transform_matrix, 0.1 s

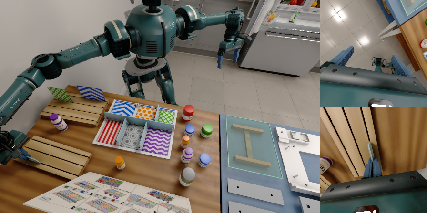R 317 -749 60, 1 0 -100, 68 -73 1, 2. L 356 292 185, 30 0 -95, 1 -100 0, 110. Base. Camera 790 -417 710, -52 34 -78, 51 86 3
right matrix: 0.730 0.684 0.007 0.317 0.684 -0.730 -0.003 -0.749 0.003 0.007 -1.000 0.060; gripper: 0.002
left matrix: 0.955 0.005 0.297 0.356 0.005 -1.000 0.001 0.292 0.297 0.001 -0.955 0.185; gripper: 0.110
base: 0.000 0.000 0.000

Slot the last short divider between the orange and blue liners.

right matrix: 0.735 0.678 0.007 0.317 0.678 -0.735 -0.003 -0.749 0.003 0.007 -1.000 0.085; gripper: 0.000
